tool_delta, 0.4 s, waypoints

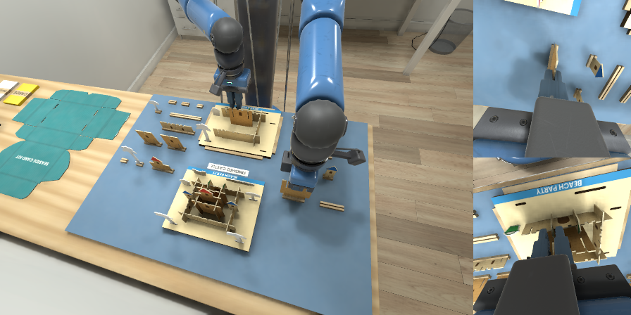R -50 509 515, 0 100 0, 96 0 -27, 12. L 101 496 221, 0 100 0, 27 0 96, 2. Base. Camera 1421, -8 85 52, 100 9 0

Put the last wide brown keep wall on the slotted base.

R484463456500500530503 L545540437500500500498 B500500500
